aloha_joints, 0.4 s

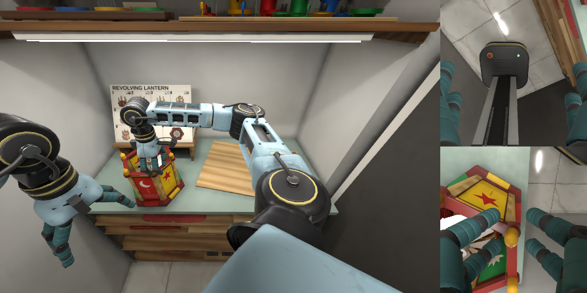R joints 83 60 -77 97 -93 97 96, 494 -303 1036, 0 0 -100, -51 86 0, 24, tips 19 -20 131, 19 20 131, -19 21 131, -19 -21 131. L joints 100 2 -83 84 -80 98 -6, 403 -81 1114, 0 0 -100, 0 -100 0, 112, tips 19 66 131, 19 -66 131, -19 -66 131, -19 66 131. Torso joints 748. Base. Head -60 39. Camera 98 -76 1459, 39 -67 -63, -86 -50 0
[1.751, 0.031, -1.450, 1.472, -1.403, 1.713, -0.107, 1.00, 0.019, 0.066, 0.131, 0.019, -0.066, 0.131, -0.019, -0.066, 0.131, -0.019, 0.066, 0.131, 1.450, 1.049, -1.352, 1.700, -1.620, 1.685, 1.671, 0.22, 0.019, -0.020, 0.131, 0.019, 0.020, 0.131, -0.019, 0.021, 0.131, -0.019, -0.021, 0.131, 0.748, 0.000, 0.000, 0.000, -1.044, 0.684]

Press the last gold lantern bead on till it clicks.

[1.750, 0.031, -1.451, 1.471, -1.403, 1.712, -0.107, 1.00, 0.019, 0.066, 0.131, 0.019, -0.066, 0.131, -0.019, -0.066, 0.131, -0.019, 0.066, 0.131, 1.528, 1.204, -1.258, 1.995, -1.474, 1.822, 1.831, 0.36, 0.019, -0.028, 0.131, 0.019, 0.028, 0.131, -0.019, 0.027, 0.131, -0.019, -0.028, 0.131, 0.748, 0.000, 0.000, 0.001, -1.041, 0.685]
